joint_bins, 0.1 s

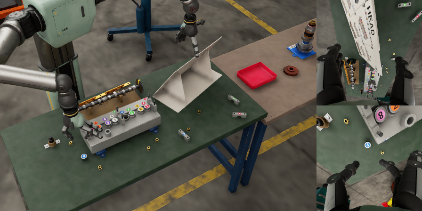R joints 99 55 -110 108 -73 -3 95, 521 -302 169, 9 -1 -100, 68 74 5, 48, tips 0 -34 145, 23 98 133, 0 32 147, -23 102 129. L joints 134 46 -139 92 -73 28 -66, 564 392 321, 1 0 -100, 97 -24 1, 126, tips 0 76 145, 23 -74 147, 0 -74 147, -23 -74 147. Torso joints 851. Base. Camera 1505 -796 1438, -49 50 -72, 72 70 0

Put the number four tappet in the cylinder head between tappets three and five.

127 127 128 126 127 130 167 99 128 128 128 128 128 128 128 128 128 128 128 128 129 127 128 127 127 129 127 255 128 128 128 128 128 128 128 128 128 128 128 128 125 128 128 128
